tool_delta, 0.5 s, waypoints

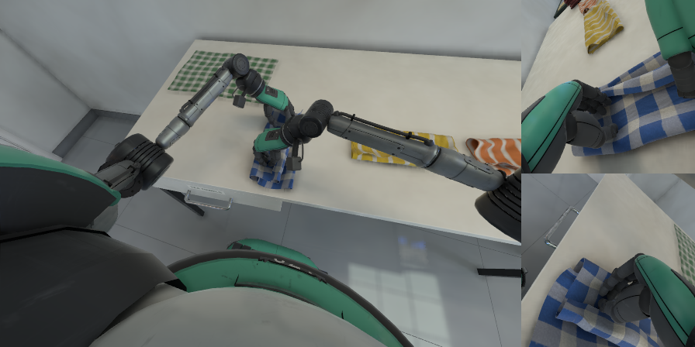R 2 460 279, 2 100 -1, -94 2 33, 3, tips 14 38 124, 21 55 125, 4 56 125, -13 57 121, -28 59 109. L 39 460 436, 7 100 -1, -99 7 9, 30, tips 15 -40 124, 21 -91 128, 5 -79 128, -13 -91 125, -27 -93 107. Base. Head 17 54. Camera 1257, -4 89 46, 100 4 0

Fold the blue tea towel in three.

R500499504501500500505t501495500i500503501m499502501r500500500l500500500 L500500503500500500524t500503500i501481495m499475500r498471492l495479488 B500500500
